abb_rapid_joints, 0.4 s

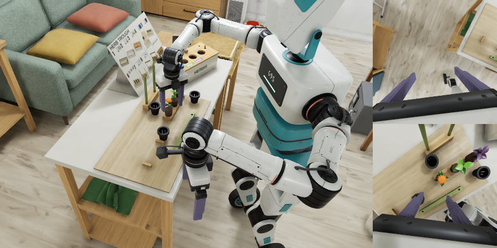R joints 90 50 -93 104 -91 87 -53, 457 -235 940, -1 0 -100, -96 -29 1, 74. L joints 106 51 -90 84 -81 103 -146, 504 327 1088, 0 0 -100, 0 -100 0, 128. Torso joints 393. Base. Camera 660 810 1874, -18 -69 -70, -98 22 4
T_ROB_R: MoveAbsJ [90.0,49.7,-93.5,103.6,-90.6,87.0,-53.1], vmax, fine, tool0;
T_ROB_R: g_MoveTo 74.1;
T_ROB_L: MoveAbsJ [105.7,51.5,-89.7,84.1,-81.5,103.4,-146.3], vmax, fine, tool0;
T_ROB_L: g_MoveTo 128.0;
Set_torso [393.3];
Set_base [0.0,0.0,0.0];

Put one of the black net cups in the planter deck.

T_ROB_R: MoveAbsJ [86.1,35.9,-96.4,90.3,-93.2,81.2,-53.0], vmax, fine, tool0;
T_ROB_L: MoveAbsJ [105.7,51.5,-89.7,84.1,-81.4,103.4,-146.3], vmax, fine, tool0;
